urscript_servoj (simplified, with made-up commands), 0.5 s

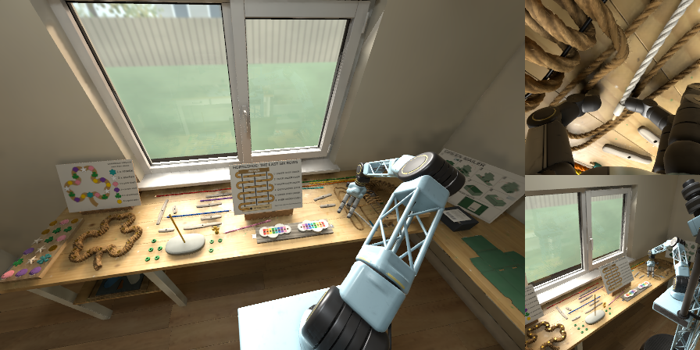R joints 58 66 30 74 -34 53 -150, 664 -522 11, -3 4 -100, -64 77 6, 36, tips 0 -30 158, 30 122 159, 0 30 160, -30 122 159. Torso joints 505. Base. Camera 23 188 905, 75 -14 -65, -19 -98 0
servoj([1.0101, 1.1447, 0.5215, 1.2886, -0.5952, 0.9207, -2.6248])
rq_move(194)
set_thumb([0.000, -0.030, 0.158])
set_index([0.030, 0.122, 0.159])
set_middle([0.000, 0.030, 0.160])
set_ring([-0.030, 0.122, 0.159])
set_torso([0.505])
set_base([0.000, 0.000, 0.0000])

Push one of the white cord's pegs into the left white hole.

servoj([1.0134, 1.1309, 0.5232, 1.3028, -0.5935, 0.9176, -2.6222])
rq_move(221)
set_thumb([0.000, -0.021, 0.158])
set_index([0.030, 0.125, 0.156])
set_middle([0.000, 0.020, 0.160])
set_ring([-0.030, 0.125, 0.156])
set_base([0.000, 0.000, -0.0001])
